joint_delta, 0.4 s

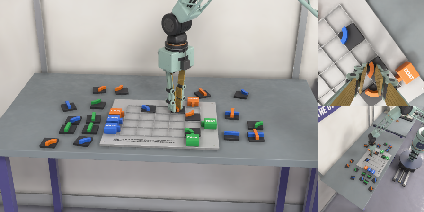R joints 40 55 84 0 41 4, 714 -582 46, 0 0 -100, -70 -71 0, 25. Torso joints 164. Base. Camera 645 1169 926, 7 -89 -45, -100 -8 0

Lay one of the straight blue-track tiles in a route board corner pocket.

R501484505500512494500 B500500500
